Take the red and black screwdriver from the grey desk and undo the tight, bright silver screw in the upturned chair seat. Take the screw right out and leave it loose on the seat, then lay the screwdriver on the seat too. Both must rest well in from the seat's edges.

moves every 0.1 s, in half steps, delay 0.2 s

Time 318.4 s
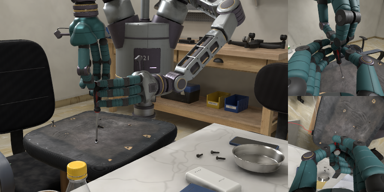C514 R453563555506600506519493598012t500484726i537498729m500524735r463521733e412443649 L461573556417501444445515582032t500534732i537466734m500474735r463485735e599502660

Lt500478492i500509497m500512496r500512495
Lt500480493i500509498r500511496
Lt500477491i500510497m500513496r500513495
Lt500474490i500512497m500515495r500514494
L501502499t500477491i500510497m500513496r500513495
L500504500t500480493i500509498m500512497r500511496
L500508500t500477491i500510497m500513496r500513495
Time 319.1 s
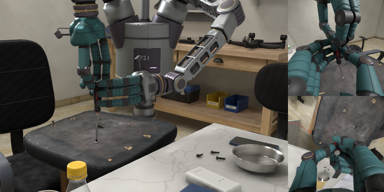C514 R453563555506600506519493598012t500484726i537498729m500524735r463521733e412442649 L461573556417501444445514582028t500531731i537469734m500475734r463485734e599502660

L500510500t500474490i500512496m500515495r500514494
L500512500
hold
hold
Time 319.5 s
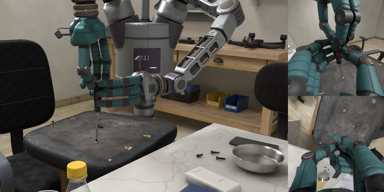C514 R453563555505600506520493598012t500484726i537498729m500524735r463521733e412443649 L461573556417500444445514582028t500531731i537469734m500475734r463485734e599502660

R491556511502480509500 L500518500501494499500
R490560509502472509500 L499522501501486499500
R491560511502470509500 L498522504501482499500
R492560509501472510500 L498522504501484499500
R491560508501476510500
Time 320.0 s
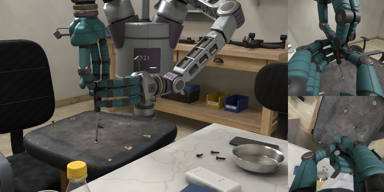C514 R453563554506600507511492599012t500484726i537498729m500524735r463521733e413444648 L461573556422500438438514577028t500531731i537469734m500475734r463485734e601508663

hold
Le497518505
hold
L499522501500498497500
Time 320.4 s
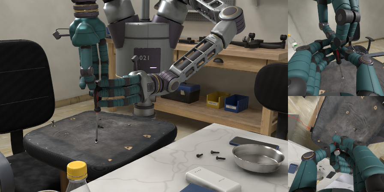C514 R453563554505600507506492600012t500484726i537498729m500524735r463521733e414445648 L461573556424500435436514575028t500531731i537469734m500475734r463485734e602511664

L499522501
hold
hold
R489562512501480510500 L499524501501494499500
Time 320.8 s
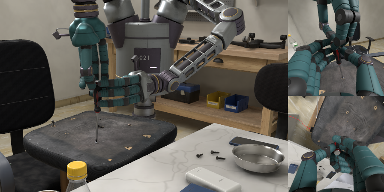C514 R453563554505600507506492600012t500484726i537498729m500524735r463522733e414445648 L461573556424500434435514575028t500530731i537469734m500475734r463485734e602512665

R490564509501474510500 L497526503501488499500
R490564509502470511500 L496526504500484497500
R490564509502470511500 L497526503500484497500
R490564509501476510500 L497526503501490499500
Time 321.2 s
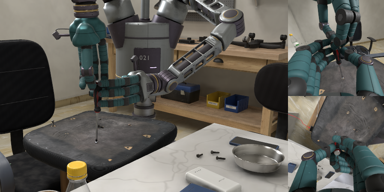C514 R453563554505600508501492600012t500485726i537498729m500524735r463522733e415446647 L461573556428500431431514571028t500530731i537468734m500474735r463485734e603515667

hold
hold
hold
R488564511499472511500 L496526501501488499500
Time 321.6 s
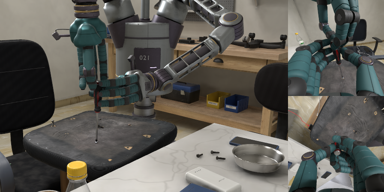C514 R454564553505600508495492600011t500485725i537498729m500524735r463522733e415447647 L461573557432500427427514567028t500530730i537468734m500474735r463485734e603517667

R488564508499462511500 L494528503501476499500e474530501
R488564508501468510500 L496530504500480497500e475524499
R487564509
hold
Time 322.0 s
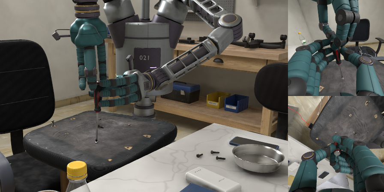C514 R454564553504600509486492599010t500486725i537498729m500523735r463523733e416448646 L461573557439500421421514560027t500529730i537467734m500473735r463484734e600519667

hold
R487564509499474511500 L496528501501488499500e476506492
R488566508499466511500 L494530503501480499500e460502482
R485566508499468511500 L496530501502484496500e464506487
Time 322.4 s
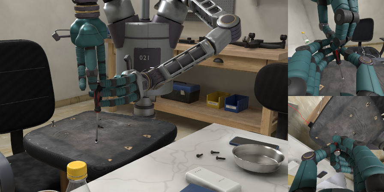C514 R454564553504600509485492598010t500486725i537498729m500523735r463523733e417448646 L461573557441499419420514558027t500529730i537467735m500473735r463484734e598519666

R487566509 Le482510498
hold
L500530500501498499500
hold
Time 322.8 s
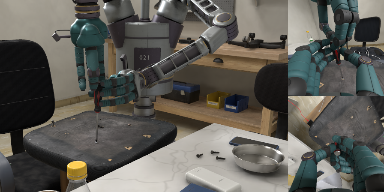C514 R454564553504599510478491597009t500486725i537498729m500523735r463523733e417449646 L460573557448500415416515552027t500528730i537466735m500473735r463484734e595518664

hold
R487566512 L499530501e488502495
L497530503e484494491
R485566513 L494532503e482492489
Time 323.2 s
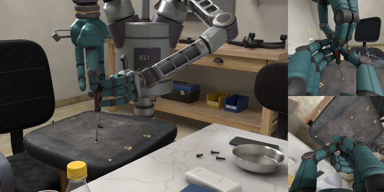C514 R454564553504599510478491597009t500486725i537498729m500523735r463523733e417449646 L460573557448499415415514551027t500528730i537466735m500473735r463484734e594517663

L493532504e479496489
Le485504495
R488566511498478513500e500524494 L496532501503498497500
Re497530494 L496532501
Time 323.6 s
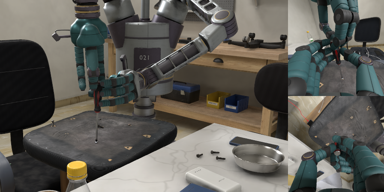C514 R454564553503599509478492597009t500486725i537498729m500524735r463524733e416449646 L460573558448499414415515551027t500528730i537466735m500472735r463483734e592514661

R488566511499478511500 L496532501504496499500
R487566509499478511500e499532496
R487566509498478513500e496534496 L496532501503496497500
R490566509498476513500e496536496 L496532501
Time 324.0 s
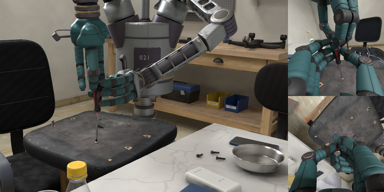C514 R453564553503599510476492597009t500486725i537498729m500523735r463524733e415451646 L460573558450499414414514550027t500528730i537466735m500473735r463483734e592514661

Rt500511497m500493497e496532496 L496526504501498499500
R498514504497488505500m500495499 L495502510499498501500t500480492m500516494r500513495
Re497526497
Ri500499500m500493498 L497500508501496501500
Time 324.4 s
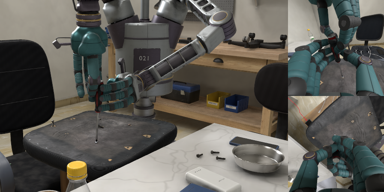C514 R452570553499599510467490594000t500492724i537498729m500513731r463522734e413456646 L460577557451501413414515549023t500525729i537464735m500474735r463486734e591515661

R499516501
R499516501
L498500507499500501500
Rt500510496 L498500507
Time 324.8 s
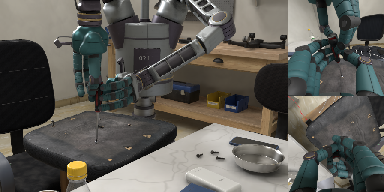C514 R452570554498600509465491593000t500492724i537497728m500513731r463522734e412457646 L459577557452501412413515548023t500525729i537465735m500474735r463486734e590516661

hold
Rt500509496m500493498
R500512503t500501500i500508502m500499500r500488496 L497502505
R500506503t500487505i500522505m500509502r500499499 L498504507
R501502501t500476507i500523504m500516503r500507500 L498506507
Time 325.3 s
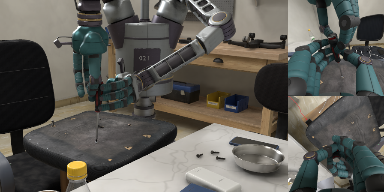C514 R452570554498600509465491593000t500492724i537498729m500513731r463523734e412457646 L460577557452500412414515548023t500525729i537465735m500474735r463486734e590516661

R501500501t500476507i500524504m500517503r500508500 L498508507
R500498503t500483504i500516502m500519504r500506500
R500500506t500493502m500518505r500503500 L501508501
Rm500518505
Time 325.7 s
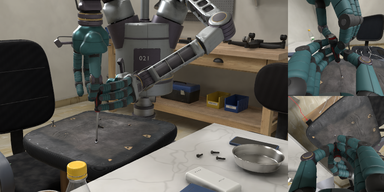C514 R452570553498600509465491593020t500471731i537523734m500520731r463531735e412456646 L459577558451500413414515548023t500525729i537466734m500475735r463486734e590516661

Rm500517504r500499499
R498502504m500516504r500498500
R500502506
R501498507497504500500m500508503
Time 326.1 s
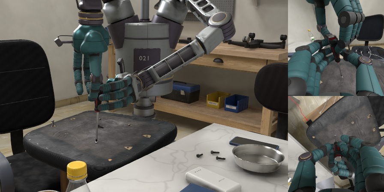C514 R452569554497600509466491593038t500467732i537530734m500534734r463531734e412456646 L459577558451500413414515548022t500525729i537466734m500475735r463486734e590516661

R502494509497508500500m500504502 L501508501
R504488510496514498500m500502502
R506482510493518498500m500499501
R506476510492520497500m500496500 Lm500514495
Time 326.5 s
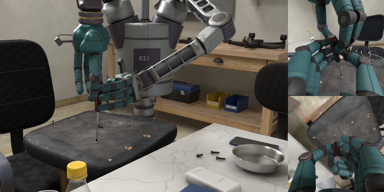C514 R453569555498600508469492595044t500467732i537530734m500539737r463530735e410453648 L459577558452500413414515548022t500525729i537466734m500475735r463486734e590516661

R506474510493520498500m500493498
R504476510496520498500m500493498
R504476507497520497500e488496505
R503480503497516497500m500497499
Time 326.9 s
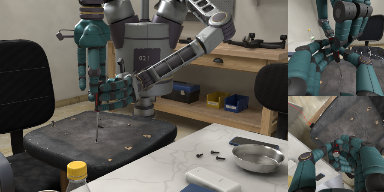C514 R454564556499600502484498599040t500467732i537530734m500535736r463530735e405446651 L459577558452500412413515548022t500525729i537466734m500475735r463486734e590516661

R500484500499512499500
hold
hold
hold
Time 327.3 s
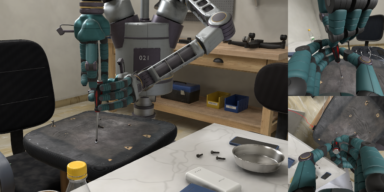C514 R454561556500600500496500600036t500467732i537530734m500531735r463530735e403445652 L459577558452500412413515548022t500525729i537466734m500475735r463486734e590516661

hold
R505498503
R510498505
R508498503
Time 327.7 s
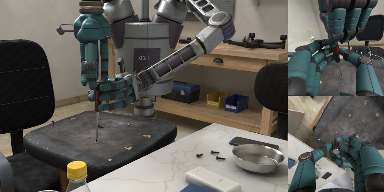C514 R454561556500600500496500600036t500467732i537530734m500531735r463530735e403445652 L459577558452500412413515548022t500525729i537466734m500475735r463486734e590516661

hold
hold
hold
Rt500505500i500495500m500494500r500494500
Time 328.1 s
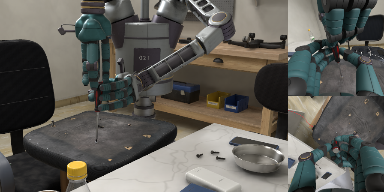C514 R455561557500600500495500600036t500467732i537530734m500531735r463530735e404445652 L459577558452500412413515548022t500525729i537466734m500475735r463486734e590516661

hold
Rt500505500i500495500m500494500r500494500
Rt500505500i500495500m500494500r500494500
Rt500505500i500495500m500494500r500494500
Rt500501500i500495500m500499500r500494500
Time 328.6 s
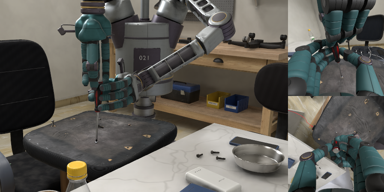C514 R455561557500600500495500600025t500472732i537525734m500525735r463524735e404445652 L459577558452500412413515548022t500525729i537466734m500475735r463486734e590516661

Ri500495500m500500499r500494500
Ri500495500r500494500
Ri500495500r500499499
Ri500495500
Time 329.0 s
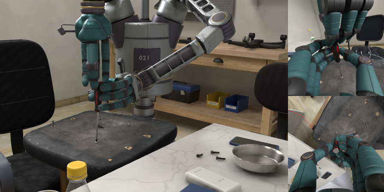C514 R455561557500600500495500600024t500472732i537519735m500525735r463518735e404445652 L459577558452500412413515548022t500525729i537466734m500475735r463486734e590516661

Ri500495500r500500499
Ri500495500
Ri500495500
Rt500505498i500499499m500497499r500498499
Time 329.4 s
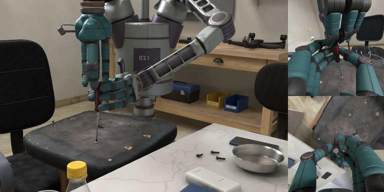C514 R455561557500600500495500600024t500472732i537513735m500525735r463518735e404445652 L459577557452500412413515548022t500525729i537466734m500475735r463486734e590516661

Rt500510496i500498498m500495498r500495498
Rt500513495i500497498m500493498r500493498
hold
Rm500493498
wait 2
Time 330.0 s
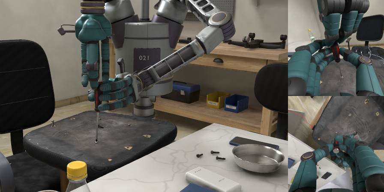C514 R455561557500600500495500600020t500476731i537507733m500524735r463517734e404445652 L459577558452500412413515548022t500525729i537466734m500475735r463486734e590516661

Rt500510497m500493498
hold
Rr500493497
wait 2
Rt500517493i500495498m500488496r500488495 Lt500480492m500513496
Rt500524489i500491496m500484494r500485494
R501500501t500525489r500484494 L500506503
R503502503 L500504503
R503504503m500483494 L500502503
R501506501 L499500501
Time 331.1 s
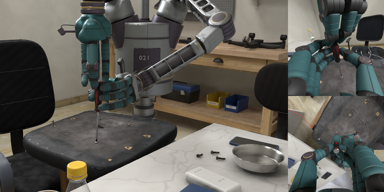C514 R455561557501600500495500600018t500478731i537499729m500524734r463517734e404445652 L459577558452500412413515548022t500525729i537466734m500474735r463486734e590516661

Rt500523490r500483493 L499500501
hold
hold
L501496501500500500500
hold
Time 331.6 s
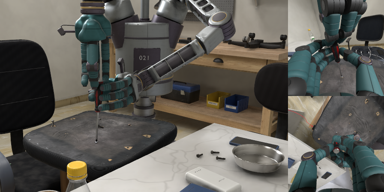C514 R455561556501600500495500600018t500478731i537499729m500524734r463517734e404445652 L459577558452500412413515548022t500525729i537466734m500474735r463486734e590516661

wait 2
Lt500488496i500509498m500508498r500508497
Lt500498500i500502500m500501500r500501500
Lt500501500i500499500m500499500r500499500
Lt500502500i500499500m500499500r500499500
Li500498499m500498499r500498499
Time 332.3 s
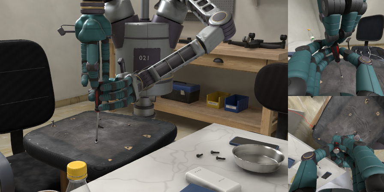C514 R455561556501600500495500600018t500478731i537499729m500524734r463517734e404445652 L459577558451501413414514548026t500527729i537464735m500473736r463484735e591516661

Lt500502499i500498499m500498499r500498499
Lt500509501i500493500m500490500r500489500
Lt500514502i500490500m500488500r500481500
Lt500511502i500493500m500491499r500481500
Li500498500m500496499r500487500
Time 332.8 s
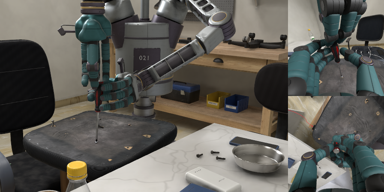C514 R455561556501600500495500600017t500478731i537499729m500524734r463517734e404445652 L459577558452500412413515548041t500534730i537458735m500465735r463474734e590516661

Lt500503501i500502500
Li500504500
Li500505500
Li500505500
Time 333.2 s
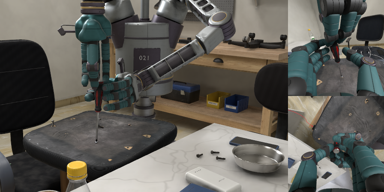C514 R455561556501600500495500600017t500478731i537499729m500524734r463517734e404445652 L459577558452500412413515548051t500540731i537457734m500461734r463462734e590516661

L501502501501502501500i500503500
L501512501505504509500
L501520501508508515500t500501500
R497506503t500522491 L503522503509512516500
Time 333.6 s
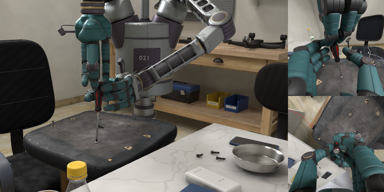C514 R455561556501600500495500600017t500478731i537499729m500524734r463517734e404445652 L459579558450501413414510550052t500541732i537461734m500461734r463461734e591517662

R494506503 L504518502509514513500
R491506502 L503508503504522507500
R491506502 L503500503501528501500
R491506502 L507498499501532499500
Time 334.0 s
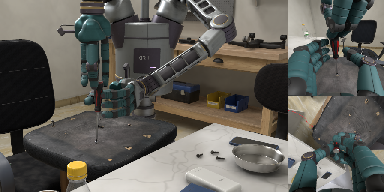C514 R455561556501600500495500600018t500478731i537499729m500523734r463517734e403445652 L459583558441500419419500559053t500542732i537461734m500461734r463461734e593518664

R493506501 L509496498501532499500
R493506501 L507498496499532499500
R494506503 L507498496499532499500
R494506503 L506496495501530499500
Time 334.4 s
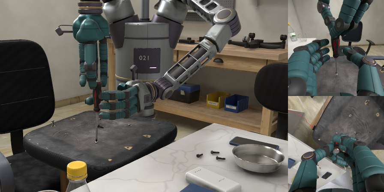C514 R453561556501600500495500600018t500478731i537499729m500523734r463517734e403445652 L459583558424500435435500576053t500542732i537461734m500461734r463461734e596511661

L506494495501530499500
L503494495499530499500
L503496495499530499500
L500496494500530500500
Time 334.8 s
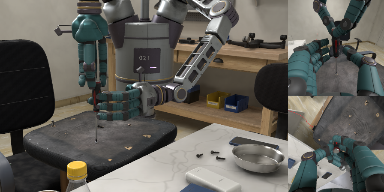C514 R453561556501600500495500600018t500478731i537499729m500523734r463517734e402445653 L460583558411500454454500589053t500542732i537461734m500461734r463461734e588502656

L502496493500530500500
L500496494499528499500m500501500
L500494494499524499500
Rt500522491m500482493 L499496499500518500500
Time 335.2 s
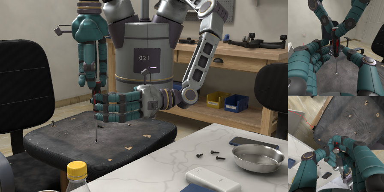C514 R453561556501600500495500600018t500478731i537499729m500523734r463517734e402445653 L460583557403501476476500597053t500542732i537461734m500461734r463461734e573504652

L499496499500514500500
L500496497499512501500
L500494500499510501500
hold
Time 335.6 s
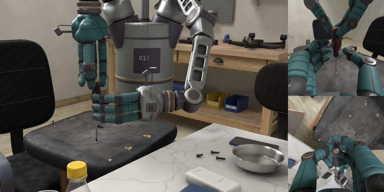C514 R453561556501600500495500600017t500477731i537499729m500523734r463516734e402445653 L460583556401502490490500599052t500542732i537461734m500461734r463461734e560514654

hold
L500494506498498504500
hold
hold
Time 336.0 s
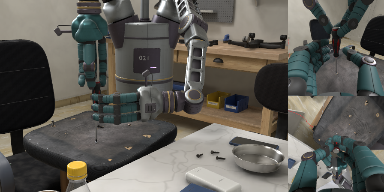C514 R453561556501600500495500600017t500477731i537499729m500523734r463516734e402445653 L460583556400501492492500600052t500542732i537461734m500461734r463461734e555520656

Li500488501m500487501r500488501
Li500484503m500484503r500484503
Li500483502m500483502r500483502
Li500485501m500484501r500484501
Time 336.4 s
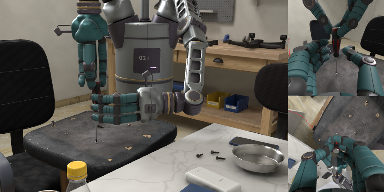C514 R453561556501600500495500600017t500477731i537499729m500523734r463516734e402445653 L460583556400501492492500600061t500542732i537452736m500452735r463452736e555521656

Li500487500m500486500r500487500
Li500487499m500487499r500487499
Li500488499m500488499r500488499
Li500489498m500488498r500488498
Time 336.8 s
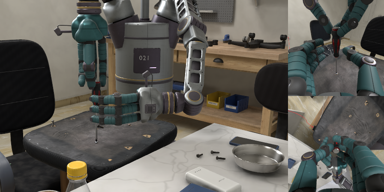C514 R453561556501600500495500600017t500477731i537499729m500523734r463516734e402445653 L460583556400501492492500600079t500542732i537435737m500434736r463435736e555521656

Li500491498r500491498
Li500494499
Lr500498500
Lr500499500
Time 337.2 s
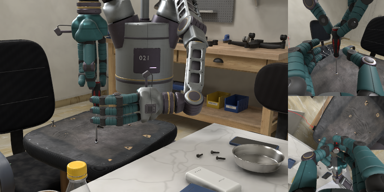C514 R453561556501600500495500600017t500477731i537499729m500523734r463516734e402445653 L460583556400501492492500600090t500541731i537423735m500423735r463423734e555521656

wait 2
L499494511
L496494520
L494494529
L492496536
